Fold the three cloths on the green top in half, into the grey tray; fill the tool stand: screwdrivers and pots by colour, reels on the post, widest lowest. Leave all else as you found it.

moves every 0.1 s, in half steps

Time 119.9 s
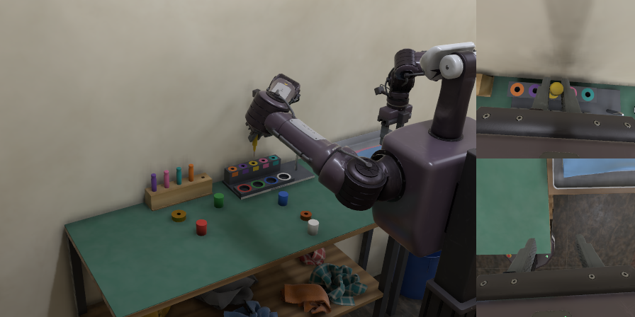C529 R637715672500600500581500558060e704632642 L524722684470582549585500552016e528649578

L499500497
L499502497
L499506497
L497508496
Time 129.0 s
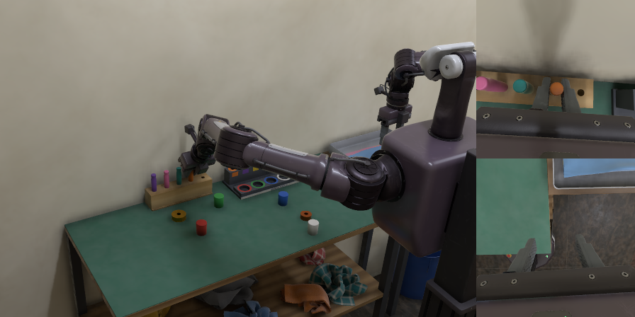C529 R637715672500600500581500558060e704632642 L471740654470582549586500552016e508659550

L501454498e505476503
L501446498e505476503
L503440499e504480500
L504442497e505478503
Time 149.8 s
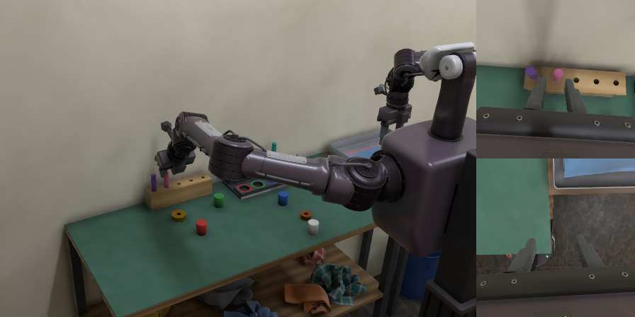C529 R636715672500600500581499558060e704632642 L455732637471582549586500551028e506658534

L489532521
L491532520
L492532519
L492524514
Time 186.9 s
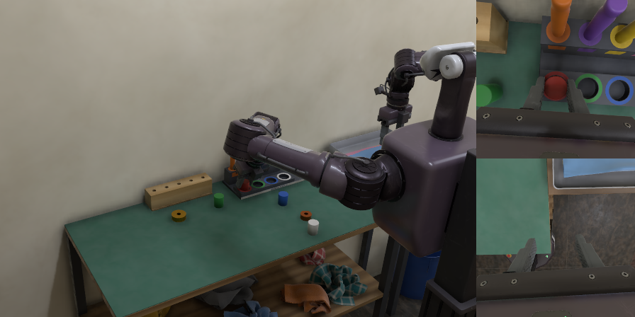C529 R637715672500600500581500558060e704632642 L516751656478591536586500552034e514662563

hold
hold
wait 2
L502488496
L503474495
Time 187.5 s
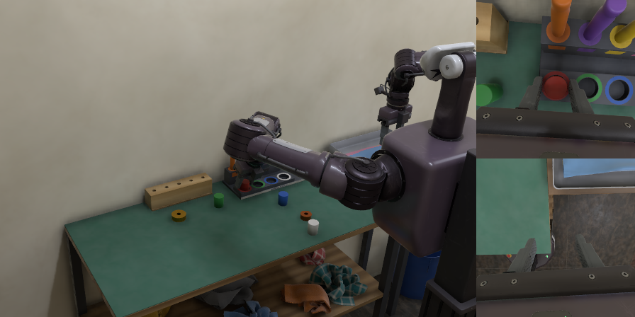C529 R637715672500600500581500558060e704632642 L516750656478591536586500552040e514661563

L504462493
L503456490499500497503
L492454482
L475460470500500500508
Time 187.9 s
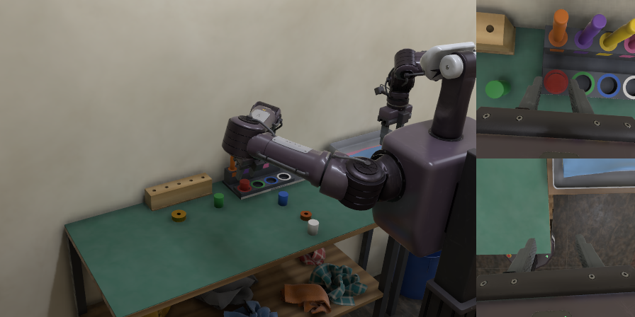C529 R637715672500600500581500558060e704632642 L516741654479591536586499552040e512658559

L451478455e483492456
L434496446500500500513e480500446
L427504442e481504439
L430508444
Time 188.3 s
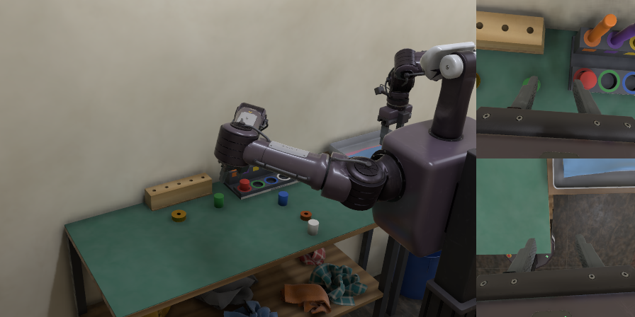C529 R637715672500600500581500558060e704632642 L503739643479591536586499552054e508657546

L451520460
L477532479
L491536491
L499536497
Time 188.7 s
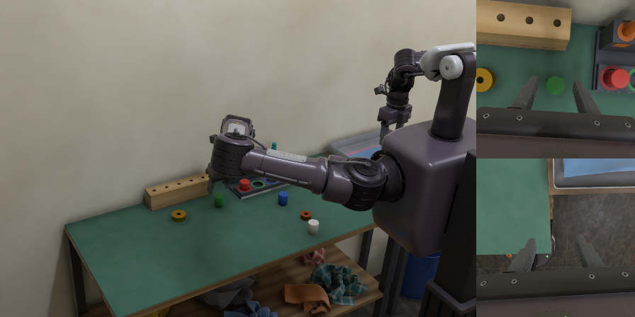C529 R637715672500600500581500558060e704632642 L495745637479591536586499552054e506660541

L503536499
L504534497
L501526498
L501518498
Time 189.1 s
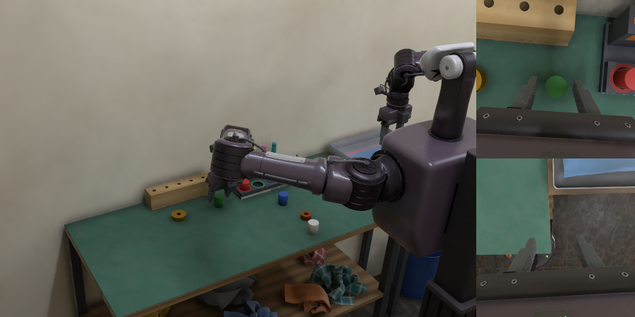C529 R637715672500600500581500558060e704632642 L495753637479591536586500552054e506663542

L503508499
hold
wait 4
L503498499
hold
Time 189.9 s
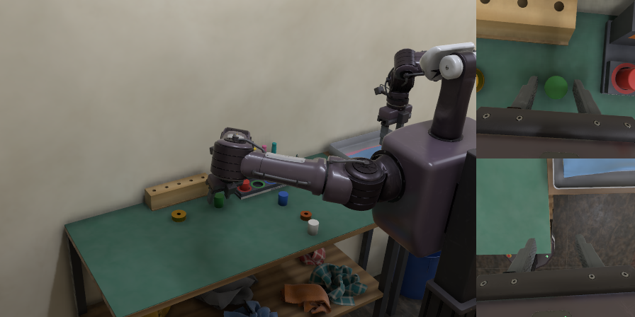C529 R637715672500600500581500558060e704632642 L496754638479591536586499552054e506664542

hold
hold
L501498498500500500495
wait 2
L501498498500500500495
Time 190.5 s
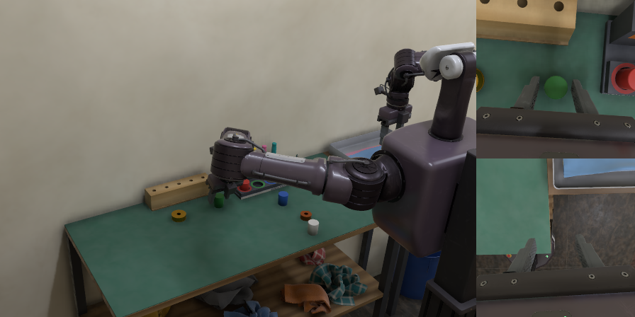C529 R637715672500600500581500558060e704632642 L496754638479591536586499552044e506664542

hold
L503498499500500500495
hold
L501498498500500500495
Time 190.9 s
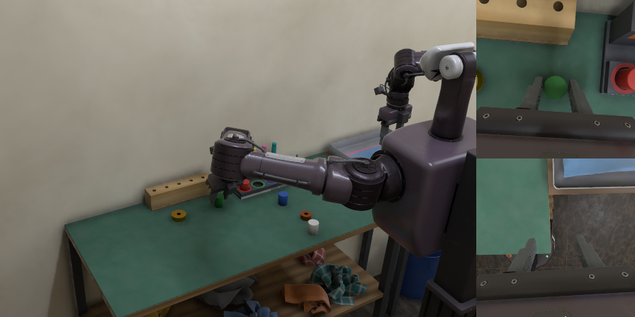C529 R637715672500600500581500558060e704632642 L496754638479591536586499552034e506664543

hold
L501498498500500500495
hold
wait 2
L501498498502500501495
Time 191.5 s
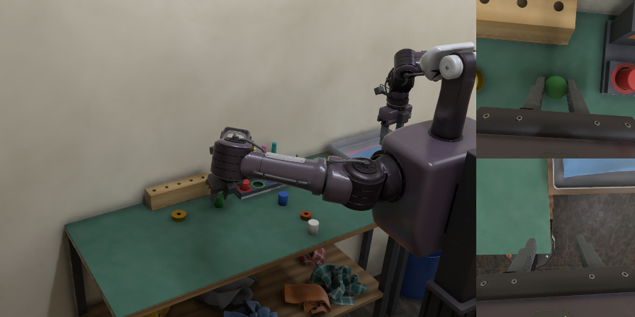C529 R637715672500600500581500558060e704632642 L496754638479591536586499552032e506664543

hold
hold
hold
L503486499e502490513
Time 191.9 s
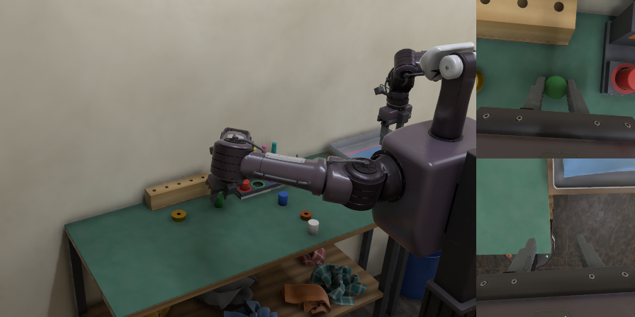C529 R637715672500600500581500558060e704632642 L496754638479591537586499552032e506664542

L503472499
L501458498
L499452497
L501448498
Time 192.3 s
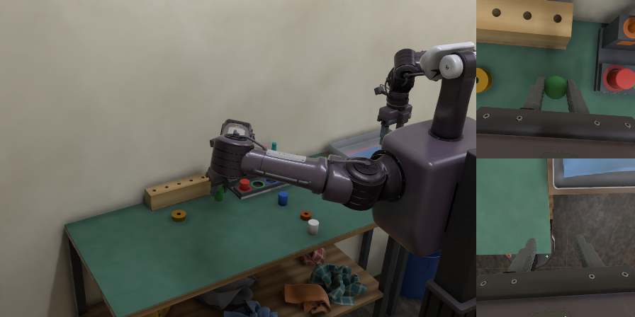C529 R637715672500600500581500558060e704632642 L495746638479591537586499552032e506660541

L506450501497500501500
L520456513
L538464527
L553480540e515484552
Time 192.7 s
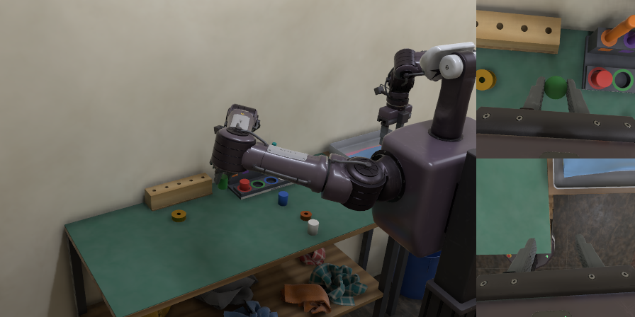C529 R637715672500600500581499558060e704632642 L500737641478591536586500552032e507657544

L563492548e520486563
L568498551e524496570
L568500551e527496567
L566500550
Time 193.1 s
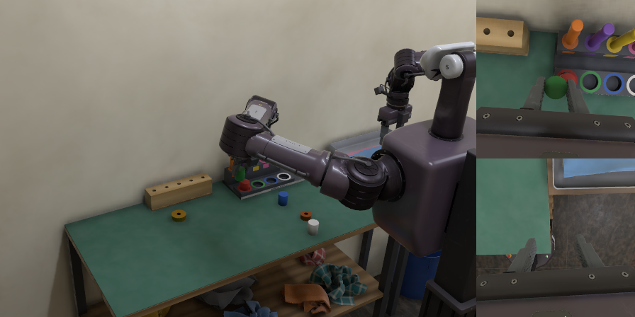C529 R637715672500600500581500558060e704632642 L512736651478591535586500552032e512655558

L565500549502500501500
L558504543
L549512536
L528522520
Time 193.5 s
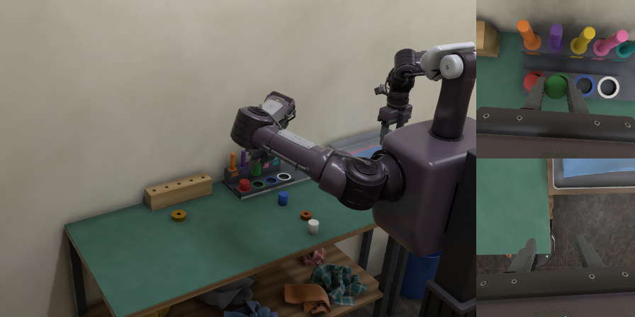C529 R637715672500600500581500558060e704632642 L527738663478591536585501552032e519656570

L511528506
L499528497
L498528495e504510509
L499522497
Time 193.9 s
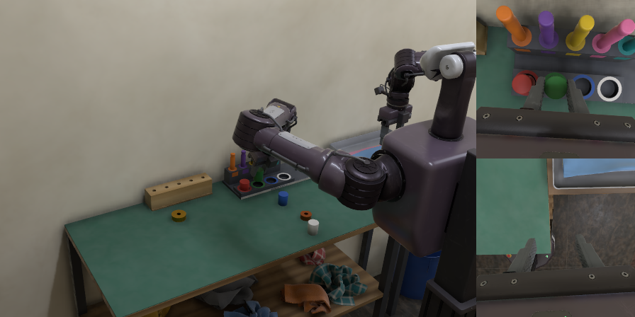C529 R637715672500600500581500558060e704632642 L528744664478591536585500552032e519659572

L501514498
hold
hold
hold
hold
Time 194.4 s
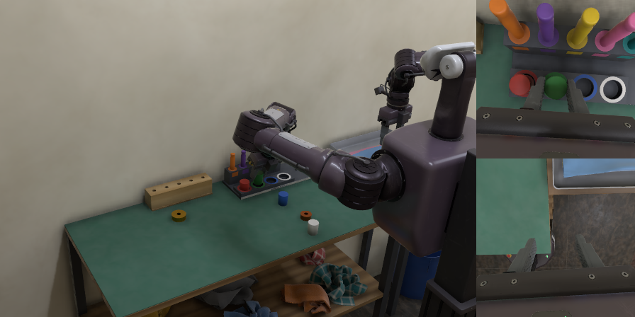C529 R637715672500600500581500558060e704632642 L528747664478591536586500552032e519660572

hold
L499500497
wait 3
L502500496
hold
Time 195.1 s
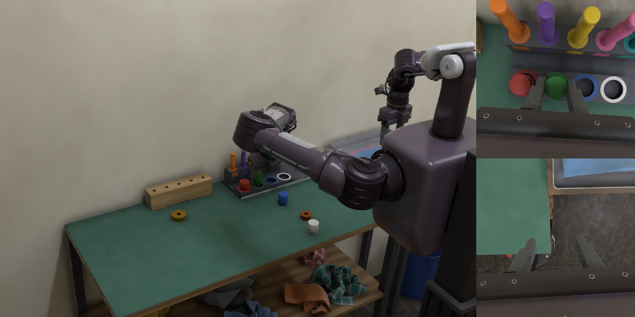C529 R637715672500600500581500558060e704632642 L528747663478591536586500552032e519660572

L502504496
L502506496
L502508496
L501508498
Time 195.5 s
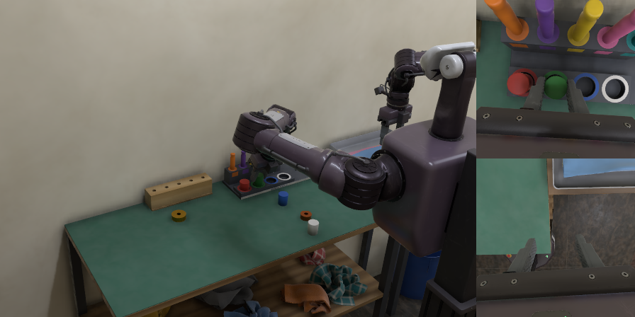C529 R637715672500600500581500558060e704632642 L528749663478591536586500552032e519661572

L499508497
L499506497
L501506498
L501508498
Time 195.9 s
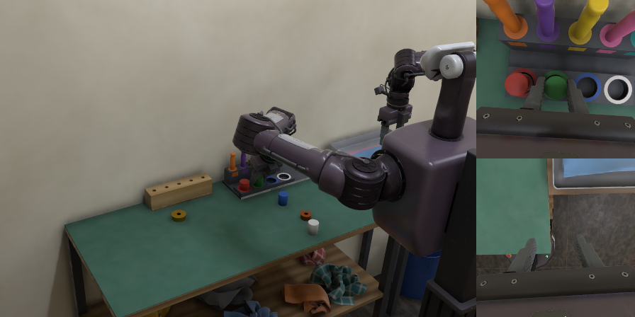C529 R637715672500600500581500558060e704632642 L528751663478591536586500552032e519662572

L501508498
L499504497
L499498497
hold
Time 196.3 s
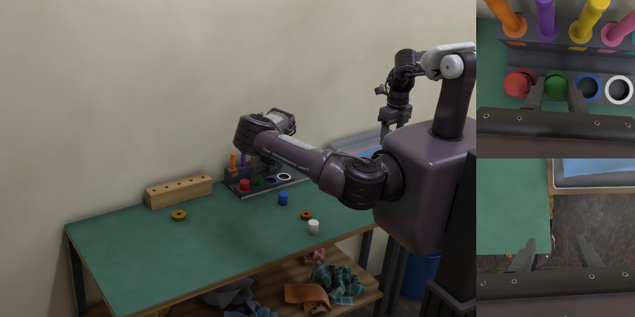C529 R637715672500600500581500558060e704632642 L528751663478591536586500552032e519662572

hold
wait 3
L502498496500500500510
L502498496501500498508
hold
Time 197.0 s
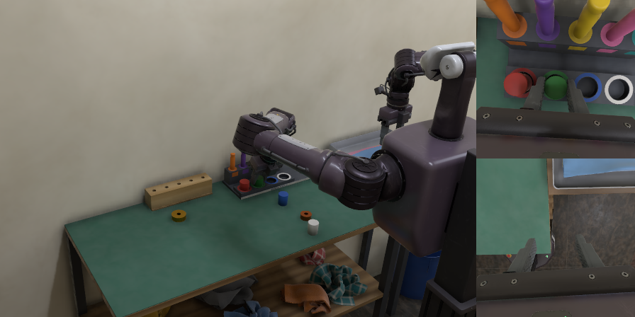C529 R637715672500600500581500558060e704632642 L528751663478591536586500552034e519662572

hold
hold
hold
hold
hold
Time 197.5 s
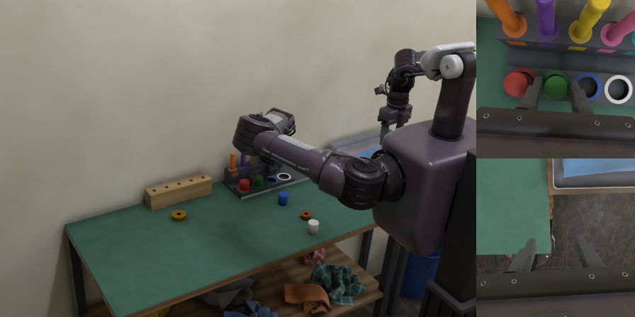C529 R637715672500600500581500558060e704632642 L528751663479591536586500552040e519662572

L499488497
L500474496
L502462492499498502500
L506454489499498502503
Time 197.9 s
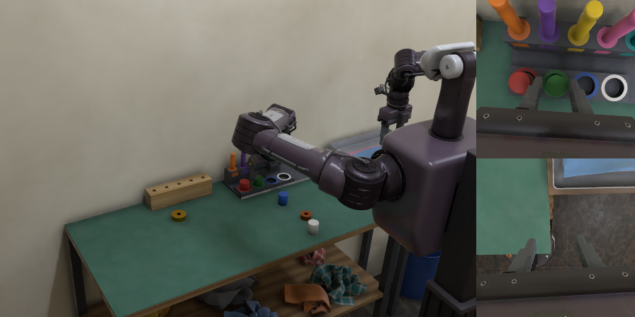C529 R637715672500600500581500558060e704632642 L528747662478591536585500552040e519660571

L514454483
L525462470500500500508
L544476456e495484488
L559494441500500500507e495488488
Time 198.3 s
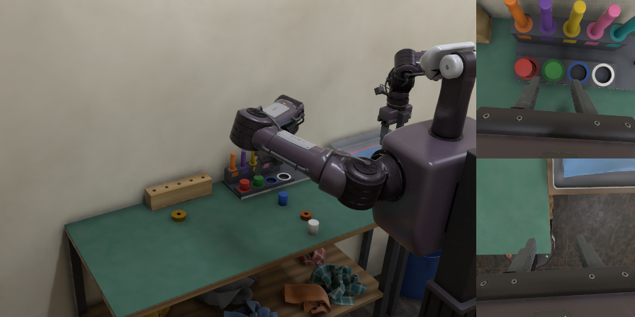C529 R637715672500600500581500558060e704632642 L534739657478591536585500552048e517656568

L565504435
L563510439
L544520458
L521532477
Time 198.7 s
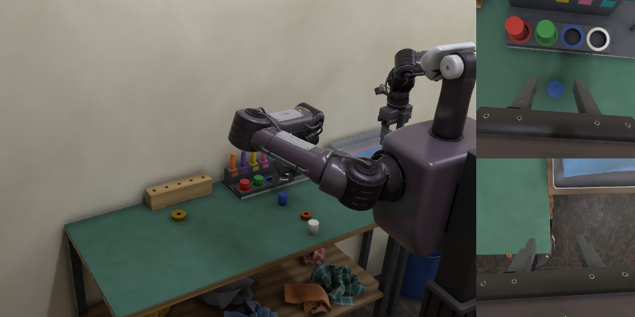C529 R637715672500600500581500558060e704632642 L547741645477590536585500552054e516656566

L507538490
L501538498
L499536497e502516508
L499532497e504510509
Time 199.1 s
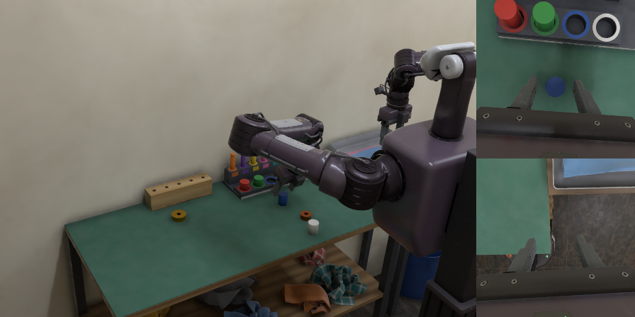C529 R637715672500600500581500558060e704632642 L548750644478591536585500553054e517660568

L501526498e504512509
L501518498
L499508497
hold
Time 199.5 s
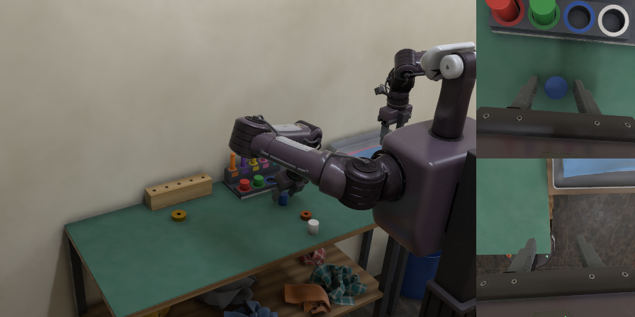C529 R637715672500600500581500558060e704632642 L548754644478591536585500552054e517662569

hold
L501498498500500500495
hold
hold
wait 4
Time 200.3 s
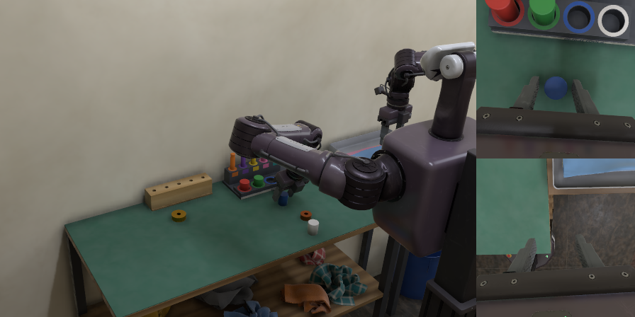C529 R637715672500600500581500558060e704632642 L548754644478591536585500552049e517662569

L499500497500500500495
hold
L501498498500500500495
L501498498
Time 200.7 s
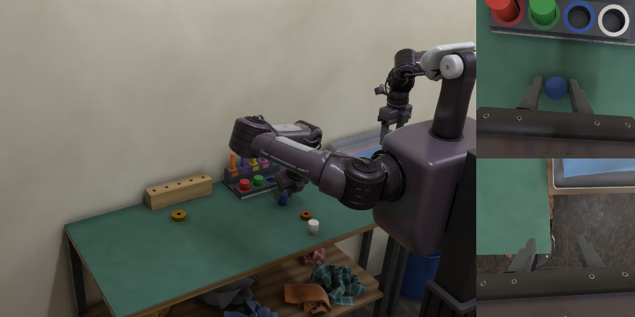C529 R637715672500600500581500558060e704632642 L548754644478591535585501552040e517662569

L501498498500500500495
hold
L499498497500500500495
hold
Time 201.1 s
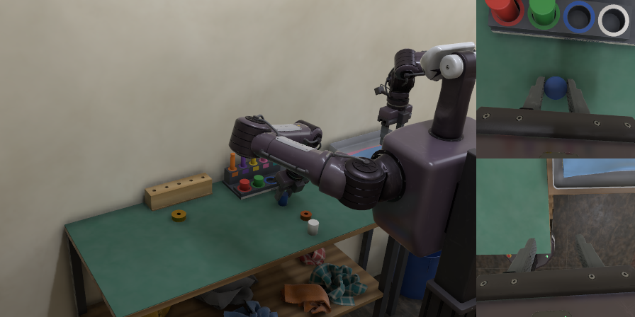C529 R637715672500600500581500558060e704632642 L548754644478591535585501552032e517662569

L501498498502500501495
hold
hold
L499500497
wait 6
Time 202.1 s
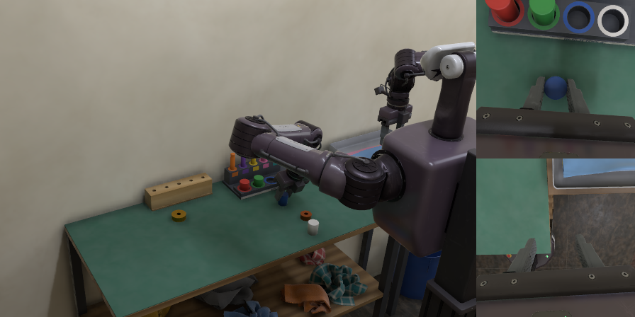C529 R637715672500600500581500558060e704632642 L548754644477591536585501552032e517662569

L499488497
L499476497
L501462498
L501452498501502498500
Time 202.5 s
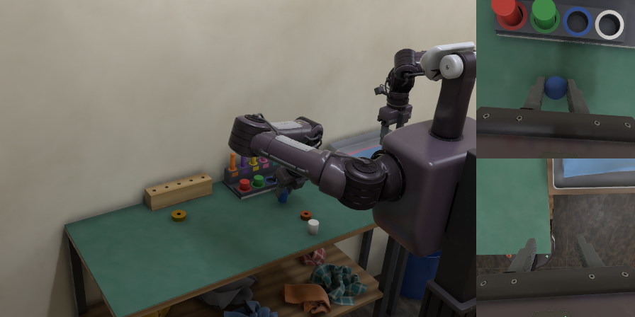C529 R637715672500600500581500558060e704632642 L548750644477591536585501552032e517660568

L501450498
L497452501
L494454515e510476507
L491462534e513478514
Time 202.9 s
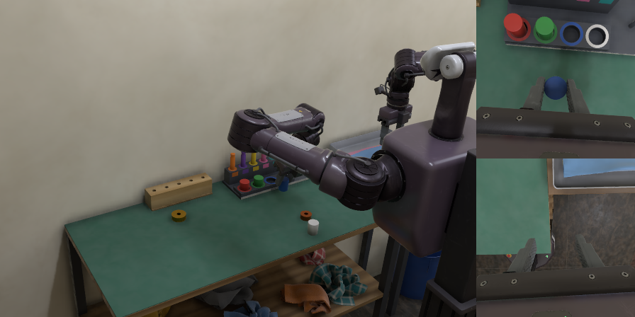C529 R637715672500600500581500558060e704632642 L547739645478591536586500552032e516655566

L484478555e518494526
L478492570e524502536
L476498573e528504540
L475498571
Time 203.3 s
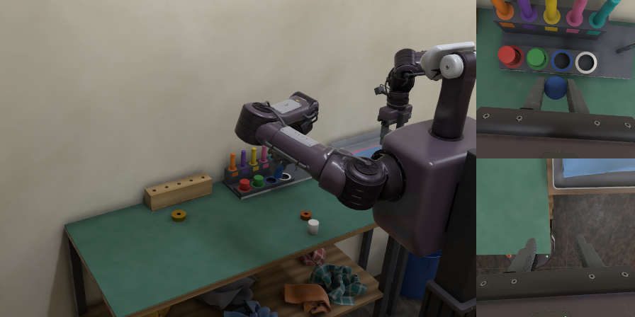C529 R637715673500600500581500558060e704632642 L543736660478591536586500552032e521654573

L479506559
L487516545
L491522525
L496526507
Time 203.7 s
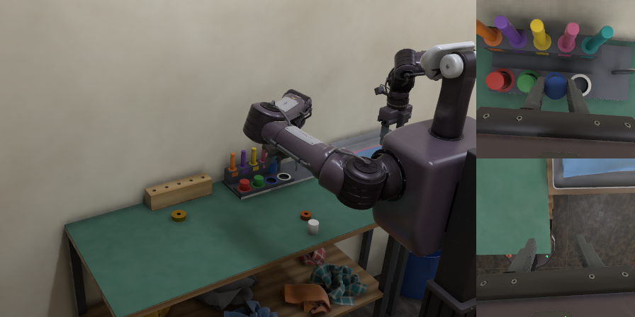C529 R637715672500600500581500558060e704632642 L539740671478591536586500552032e526658579

L499528497
L500528496
L499522497
L499512497
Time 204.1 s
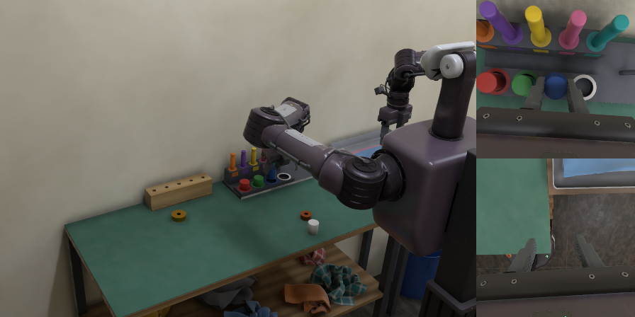C529 R637715672500600500581500558060e704632642 L539746671478591536586500552032e526661580

L500506496
hold
L501498498
hold
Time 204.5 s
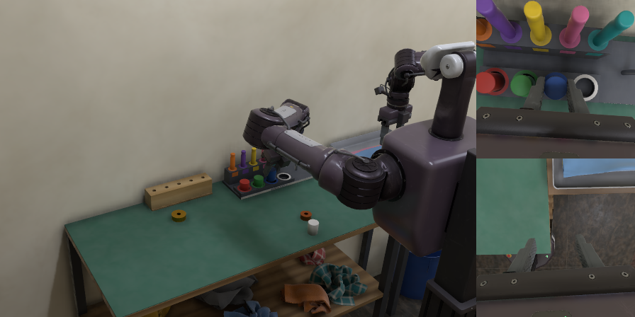C529 R637715672500600500581500558060e704632642 L539747671478591536586500552032e526661580

hold
L499500497
L502502496
L502504496
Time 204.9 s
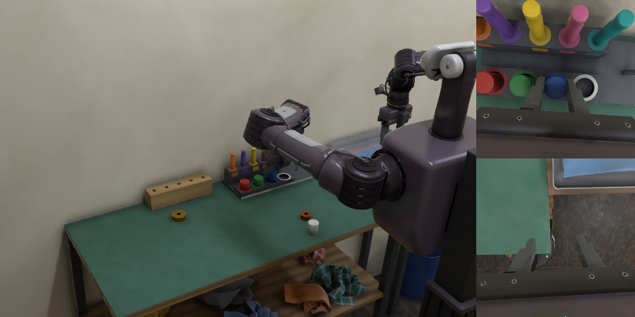C529 R637715672500600500581500558060e704632642 L539747671478591536586500552032e526662580

L501506498
L499508497e506500506
L499508497
L499506497
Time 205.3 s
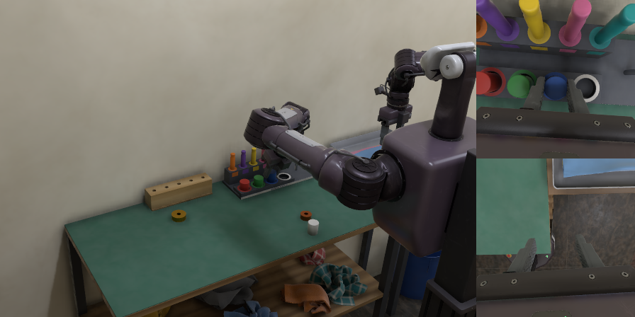C529 R637715672500600500581500558060e704632642 L539749671478591536586500552032e527662581

L500506496
L499508497
L499508497
L501504498
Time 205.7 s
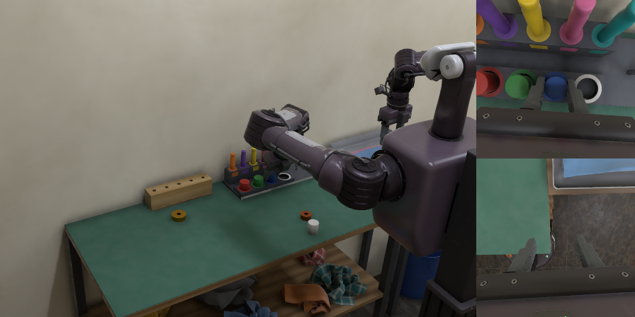C529 R637715672500600500581500558060e704632642 L539751671478591536586500552032e527663581

L501504498
hold
L499498497
hold
